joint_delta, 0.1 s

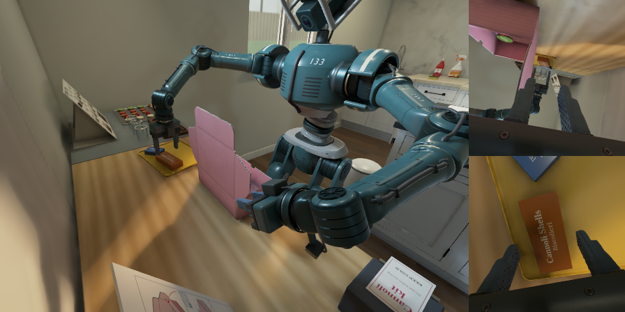R joints 100 36 -124 76 100 -67 115, 554 -276 73, 4 -9 -100, -98 -20 -2, 74. L joints 77 52 -85 60 147 -79 87, 547 257 174, -1 -87 -49, 100 -1 -1, 30. Torso joints 450. Base. Camera 780 526 481, -51 -71 -49, -82 57 1

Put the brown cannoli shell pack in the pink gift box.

R460481501474485525502500 B500500500
